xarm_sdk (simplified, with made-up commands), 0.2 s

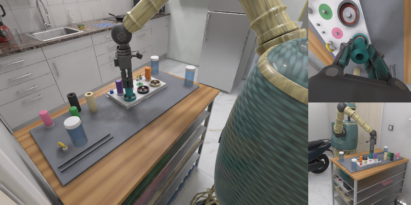R 700 -116 134, 0 0 -100, -68 73 0, 38. Base. Camera 168 403 546, 47 -65 -60, -82 -57 -2
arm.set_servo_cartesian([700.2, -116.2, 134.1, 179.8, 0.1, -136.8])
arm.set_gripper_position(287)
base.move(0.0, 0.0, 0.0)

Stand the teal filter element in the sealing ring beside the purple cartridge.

arm.set_servo_cartesian([699.6, -116.1, 129.0, 180.0, 0.2, -136.8])
arm.set_gripper_position(236)
